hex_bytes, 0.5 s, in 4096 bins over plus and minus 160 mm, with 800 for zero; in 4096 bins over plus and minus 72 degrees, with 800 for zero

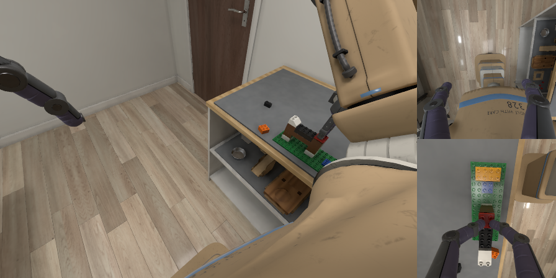R 366 393 376, -1 100 1, -78 0 -63, 7, tips 0 -10 145, 0 13 146. L -198 112 88, 0 100 0, 79 0 62, 126, tips 0 75 146, 0 -74 147. Base. Head -38 48. Camera 511, 0 74 67, 100 0 0

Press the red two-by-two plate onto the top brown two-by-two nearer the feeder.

80080189B800800800FFF8008008008008008007FE7F3801800800800000800800800800800800800800800800800
